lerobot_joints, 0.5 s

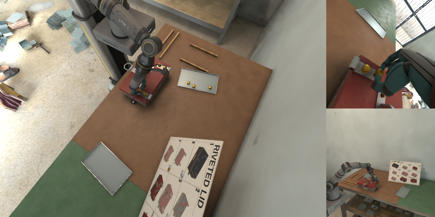R joints 74 39 60 92 -74 79 109, 417 -327 86, -1 -2 -100, -26 -97 2, 4, tips 15 27 90, 15 51 91, 5 37 56. Torso joints 501. Base. Camera 677 -536 702, -19 29 -94, 86 52 -1
{"j1.pos": 73.9, "j2.pos": 39.0, "j3.pos": 59.7, "j4.pos": 92.4, "j5.pos": -74.0, "j6.pos": 78.9, "j7.pos": 108.8, "grip.pos": 5, "thumb_x.pos": 14.5, "thumb_y.pos": 26.9, "thumb_z.pos": 89.8, "index_x.pos": 15.0, "index_y.pos": 50.8, "index_z.pos": 91.4, "middle_x.pos": 5.1, "middle_y.pos": 36.6, "middle_z.pos": 55.6, "t1.pos": 501.1, "forward.pos": 0.0, "left.pos": 0.0, "turn_left.pos": 0.0}

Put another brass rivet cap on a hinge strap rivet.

{"j1.pos": 73.5, "j2.pos": 39.7, "j3.pos": 58.7, "j4.pos": 93.3, "j5.pos": -74.7, "j6.pos": 77.9, "j7.pos": 110.1, "grip.pos": 8, "thumb_x.pos": 14.7, "thumb_y.pos": 25.8, "thumb_z.pos": 90.0, "index_x.pos": 15.1, "index_y.pos": 51.8, "index_z.pos": 91.4, "middle_x.pos": 5.1, "middle_y.pos": 36.6, "middle_z.pos": 55.8, "t1.pos": 501.2, "forward.pos": 0.0, "left.pos": 0.0, "turn_left.pos": 0.0}
